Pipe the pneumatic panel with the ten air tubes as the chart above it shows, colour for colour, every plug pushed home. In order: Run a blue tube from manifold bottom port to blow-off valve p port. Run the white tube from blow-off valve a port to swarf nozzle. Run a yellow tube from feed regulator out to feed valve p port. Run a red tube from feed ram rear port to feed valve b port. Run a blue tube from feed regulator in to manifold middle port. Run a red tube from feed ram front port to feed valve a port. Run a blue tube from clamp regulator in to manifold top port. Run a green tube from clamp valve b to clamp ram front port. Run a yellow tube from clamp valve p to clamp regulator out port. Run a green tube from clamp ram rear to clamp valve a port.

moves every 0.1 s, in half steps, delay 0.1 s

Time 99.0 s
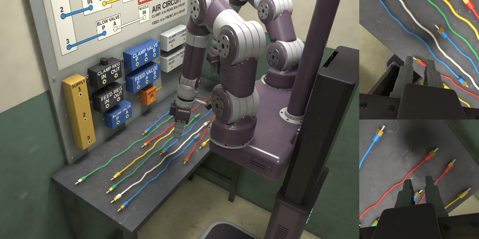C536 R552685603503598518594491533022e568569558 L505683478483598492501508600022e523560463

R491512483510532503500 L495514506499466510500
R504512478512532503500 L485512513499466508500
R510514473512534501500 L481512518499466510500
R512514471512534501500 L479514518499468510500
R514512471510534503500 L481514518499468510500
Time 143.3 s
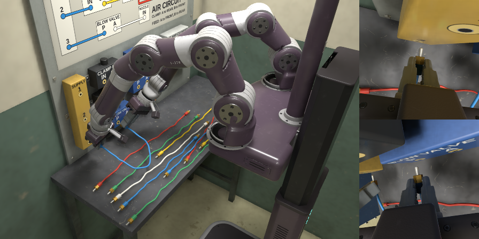C536 R452692503441579486550550571012e529591507 L431692475475589538556481581013e485585441

R506498505 L498496496
R509500511 L491494491
R505502514 L491494493
R499502510 L492496501
R497500506 L495500506
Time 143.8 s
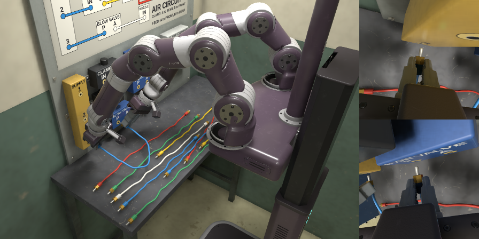C536 R452692505441579486550550571012e529591508 L429692473476589538556481580013e484585440

R494500504 L495500506
R495500506 L495500506
R493498507 L495500506
R493498507 L491498509
R491500509 L485498513
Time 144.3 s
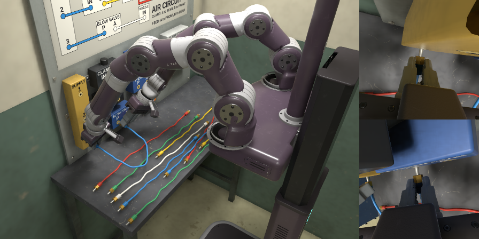C536 R450693506441579486550550571012e527592509 L427692474476589538556481581013e483586441

R491500509
hold
hold
R498498504
L494500504
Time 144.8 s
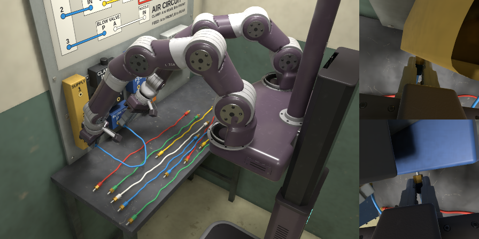C536 R449693507441579485550550571012e526592510 L426692476476589538556481580013e481587442

R491498511 L489500509
R481498516 L481500516
R476498520 L476500520
R472498522 L472500522
R472500522 L476500520
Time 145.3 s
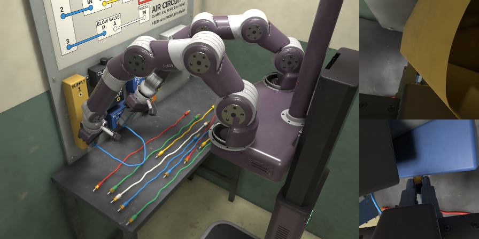C536 R448692508442580485550550571012e524592511 L424692476477590537556481580013e479587443

R477500518
hold
R477500516
L474498520
hold
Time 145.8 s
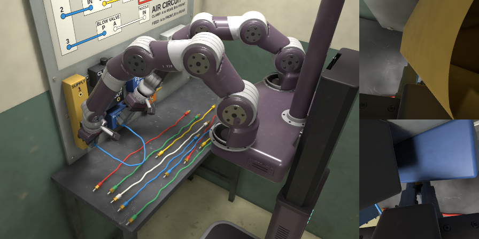C536 R447692508442580484550550571012e523593512 L424692476477590537556481581013e479587443

hold
L474498520
R477500518 L472498522
hold
L470498523
hold
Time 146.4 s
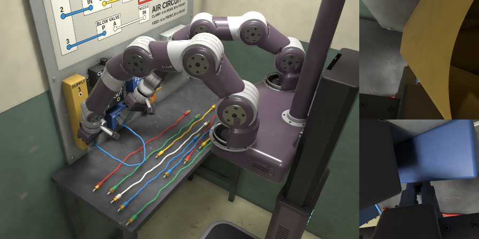C536 R447692508442580484550550571012e523593512 L424692477478590537556481580013e478588444

hold
R491502507 L487498511
R504502500 L500498502
R508502497 L504498500
L504498500
R502502502 L500498504
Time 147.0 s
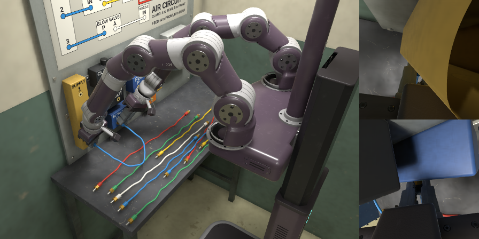C536 R447692508440579485549551571012e525592511 L424692477476589538556481580013e480586442

R500502504 L497498506
hold
R500502502
hold
hold
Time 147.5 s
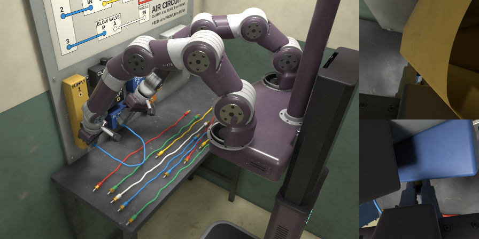C536 R447692508441579486550550571012e525592511 L424692477476589538556481581013e480587442

R502502500500500500510
hold
R504502500
R504498500
L493498507
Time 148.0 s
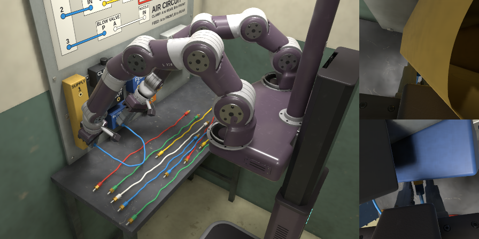C536 R447693508441579486550550571022e525593511 L424692477476589538556481580013e480587442

L487498511
L483498513
L479498516
L479498518
hold
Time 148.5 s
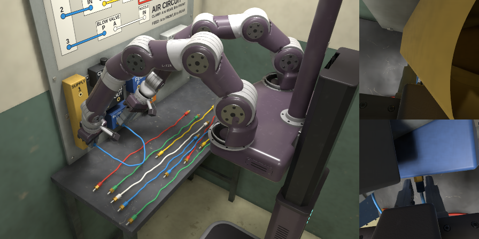C536 R448692508440579486550550571022e525593511 L424692477478590537556481580013e479587443

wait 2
L477498518
R495502506
R493504511
L477498518
R497504506
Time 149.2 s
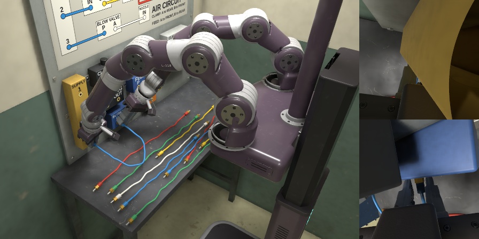C536 R448692508440579486549550571022e525593511 L424692477478590537556481580013e479587443

hold
hold
L476498520
L474498522
hold
hold
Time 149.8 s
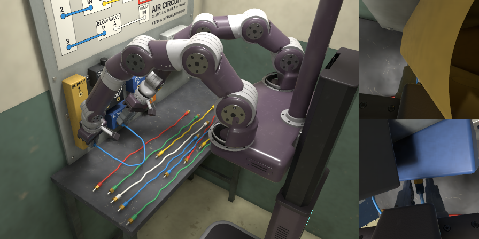C536 R448692508440579486550550571022e525593511 L424692477478590537556481580013e478587443

hold
L470498523
L468498525
hold
L495504506500500500500
hold
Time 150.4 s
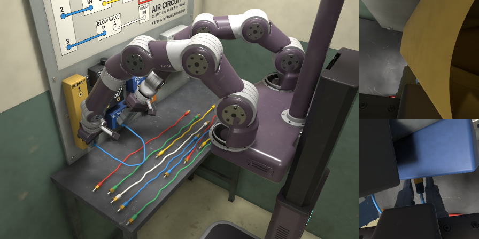C536 R448692508440579486550550571022e525593511 L424692477478591537556481580013e478587444

L495504506500500500500
hold
hold
L495504508500500500510
L495504508500500500509
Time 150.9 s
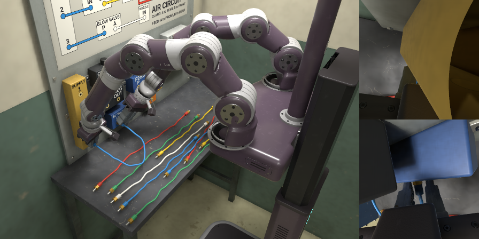C536 R447693509441579486550550571022e525593511 L424692476479591536556481580021e478586443

hold
hold
hold
R502502500
R519502486
R536504475
